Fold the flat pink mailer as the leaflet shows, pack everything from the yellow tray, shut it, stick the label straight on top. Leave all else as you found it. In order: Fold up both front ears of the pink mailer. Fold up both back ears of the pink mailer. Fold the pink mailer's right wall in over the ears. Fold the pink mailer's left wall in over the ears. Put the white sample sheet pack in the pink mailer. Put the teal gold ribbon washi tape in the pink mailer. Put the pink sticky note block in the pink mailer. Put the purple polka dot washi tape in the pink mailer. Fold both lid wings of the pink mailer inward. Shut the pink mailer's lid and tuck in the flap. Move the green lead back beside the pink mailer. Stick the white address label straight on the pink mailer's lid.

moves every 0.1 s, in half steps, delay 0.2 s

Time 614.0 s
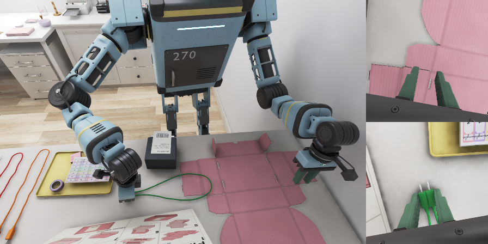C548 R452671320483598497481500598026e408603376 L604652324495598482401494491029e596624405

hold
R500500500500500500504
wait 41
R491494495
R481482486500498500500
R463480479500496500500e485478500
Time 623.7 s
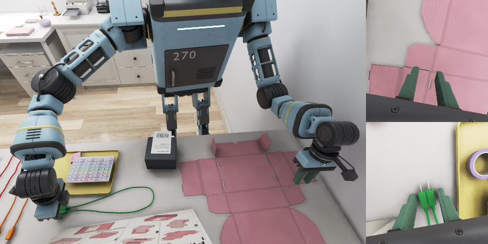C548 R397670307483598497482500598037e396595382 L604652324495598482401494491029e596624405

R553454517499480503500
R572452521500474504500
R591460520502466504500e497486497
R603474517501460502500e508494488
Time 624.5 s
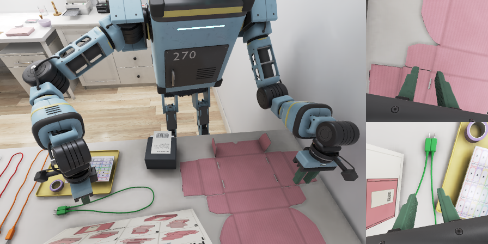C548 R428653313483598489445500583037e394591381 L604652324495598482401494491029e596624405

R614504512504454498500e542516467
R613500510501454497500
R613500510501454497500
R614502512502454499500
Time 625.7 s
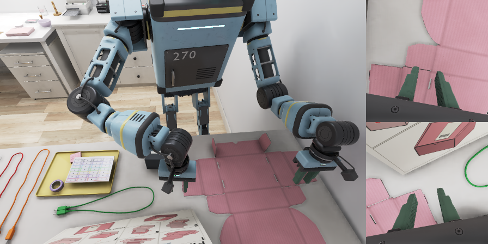C548 R502657319503599486400503504037e432600362 L604652324495598482401494491029e596624405

R568520486506488493500 L540554502513500505500
R548528490507492495500 L539562501516500506500
R529538492510496498500 L528562499515500504500
R517544495511498500500 L514556498512500503500
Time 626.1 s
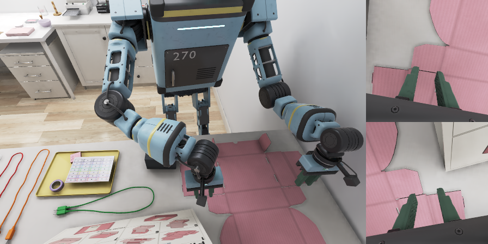C548 R523662315510599493401509490037e454602361 L610661324492599489401491491029e599621403

R509540496509500501500 L506544498510500502500
R502534499506500499500 L502534499507500501500
R500522500 L500520500
hold
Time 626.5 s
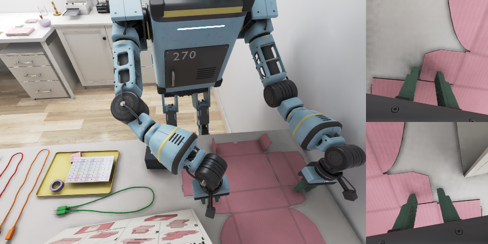C548 R527671314510599501401510490037e463604363 L613672324490599498401489490029e600616399

L498508501
R500508500
R500508500500500500494
L496506500
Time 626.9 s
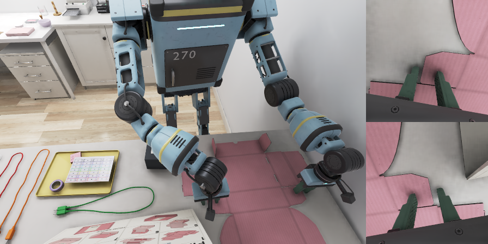C548 R527672314510599501401510489037e464604363 L613673324490600499401490490029e600615399

R504506500 L489506500
R509504501 L482506499
R512504502 L478504499
R512502502 L476504499
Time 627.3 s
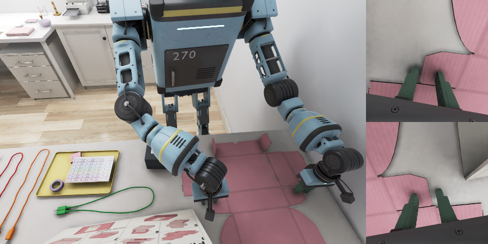C548 R526672314509600501401509490031e464604363 L613673324491600499401491490030e599616399

R512502502 L478502499
Re501494497 L482502499
R509500501 L486502497
R509498501 L486500497
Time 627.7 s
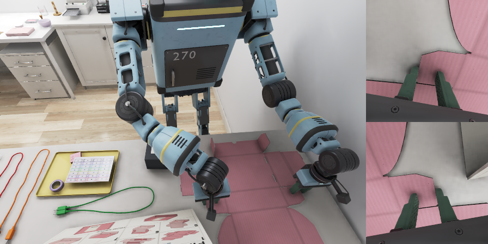C548 R527672314509600501401509490032e464603362 L610673324491600499401491490031e598617399

R510494502 L487496499
R512486502500500496500 L487486499
R514476503501500493500 L486478497499500507500
R517466504500500489500 L481470497498500512500
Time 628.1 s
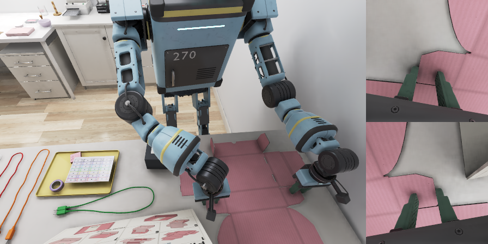C548 R527671314509600501401509490032e464603362 L610672324491600499401491490031e598617399

R521462504500500489500 L478466499498502512500
R526464504502498488500 L473466498498502512500
R530466504502498488500 L471470497500502511500
R512484503500500489500 L488488498498500512500
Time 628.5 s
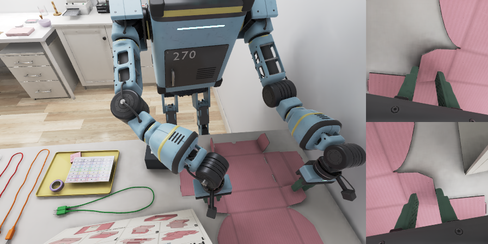C548 R529664314514599501401514490032e461601361 L608664324487599498401486490031e598616399

R487506501497500488500 L513510501494500511500
R473524498495500489500 L525524502493500509500
R478522499493500490500 L520520502492500508500
R487528501492500492500 L512526502490500507500
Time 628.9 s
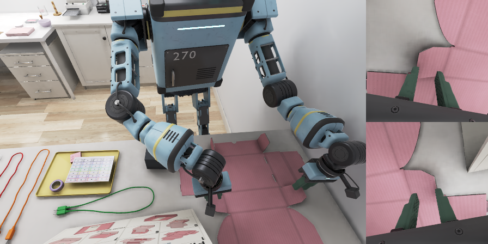C548 R528663314520598500402519490031e458602361 L609664324481598496402481490029e599617399

R496536502491498493500 L503538503490500507500
R507526501491498493500 L494528501492502506500
R518504501493500494500 L484504498491500504500
R520480502493500494500 L480480498491500504500
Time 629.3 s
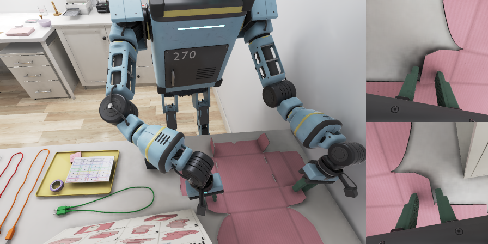C548 R527669314526596494404525487031e451607363 L610671324476596489404475492029e600620403

R523464503492500492500 L478466499492500506500
R530460504492498492500e499486492 L469462498493502505500
R537464506496498495500 L464466498494502502500
R539468505497500497500 L462468497496502502500
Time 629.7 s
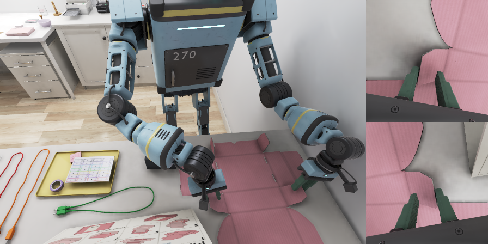C548 R531663315530595488405528486031e450606363 L606664323473595483404472494030e599624405

R541470504497500499500 L459472496
R547478504498498496500 L453480496499500503500
R556486504499500494500 L444488496498500505500
R563500506501500493500 L438502496499502509500
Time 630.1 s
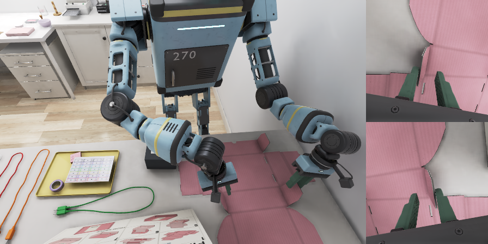C548 R540657316532594487406530485031e455603362 L597658322472594481404471495030e594625405

R566514507503498492500 L434514493502502510500
R561532505507498491500 L439532494505502511500
R552546504509498490500 L446546495507502512500
R536552504509498492500 L462552497509502511500
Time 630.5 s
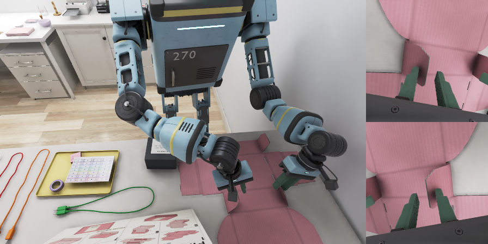C548 R553660317537592490408535485031e467604364 L583661321466592482407465496029e588626405

R520550502509500492500 L480548498508500509500
R504520500503500497500 L496518500501500502500
R493482499491500504500e480492489 L507484501493500494500
R484460498487502510500 L516462502489498489500
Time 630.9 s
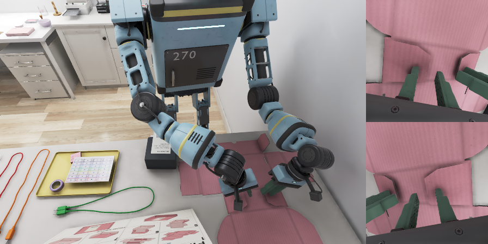C548 R558667318542591495410541487030e475607367 L579669321461591486409460495029e586625403

R477446497485502511500 L524446501487498486500
R470450500486502513500 L532450504489498485500
R460452498488504514500 L541454504492498486500
R458458494492504512500 L541458504494496487500
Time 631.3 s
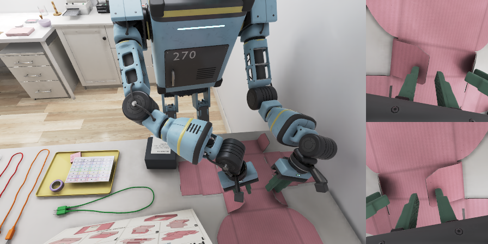C548 R553658317534593485407532484031e467603363 L583659321470593478405468497030e587628406

R463464494494502511500 L538464501494496487500
R475478498 L525478502
R489492500499500503500 L509490501
L502498499
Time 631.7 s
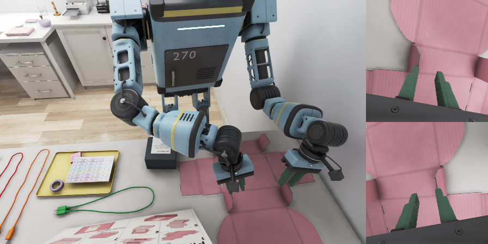C548 R546650316527594479404524484031e461600360 L591652322478594474403476496029e591628407

hold
hold
hold
R497498529503502503470 L491502515499498492540
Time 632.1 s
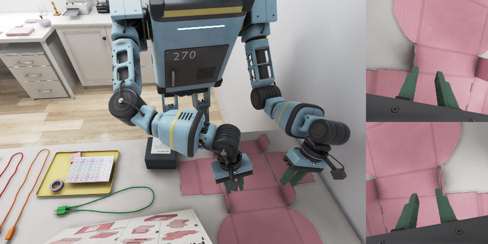C548 R546650316527594479404524484031e461600360 L591651322478594474403476496029e591627407

R491496560508502508500e486500497 L483506531497496482540
R486496589510502513500e484500498 L473510549496494476540
R483496603513502514500e487504501 L468510557495494474540
R482496610513502514500 L458518566499494477540
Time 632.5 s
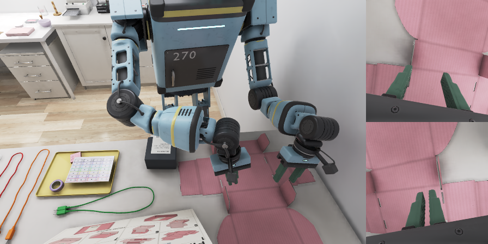C548 R544650328521596483403519486000e458600360 L587652328489595472401487493066e588633412

R480498611514502513500 L454530572503496481529
R481500613514502512500 L457536566507498491500
R483502612512502508500e492518508 L463536557508498499500
R482502610511500504500 L472536540509500501500
